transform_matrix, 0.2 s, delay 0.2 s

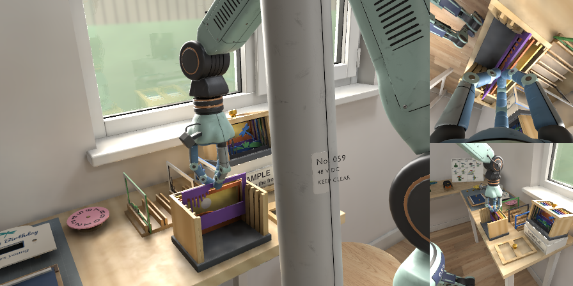R 339 206 142, -7 0 -100, 94 34 -6, 0, tips 0 -9 146, 5 4 145, -6 4 146. Base. Camera -315 333 461, 92 -19 -33, -22 -97 -6
matrix: -0.335 0.940 -0.066 0.339 0.942 0.336 0.001 0.206 0.023 -0.062 -0.998 0.142; gripper: 0.000; thumb: 0.000 -0.009 0.146; index: 0.005 0.004 0.145; middle: -0.006 0.004 0.146
base: 0.000 0.000 0.000

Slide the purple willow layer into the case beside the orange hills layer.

matrix: -0.334 0.940 -0.062 0.339 0.942 0.335 0.003 0.206 0.023 -0.058 -0.998 0.125; thumb: 0.000 -0.011 0.147; index: 0.006 0.004 0.145; middle: -0.007 0.004 0.146
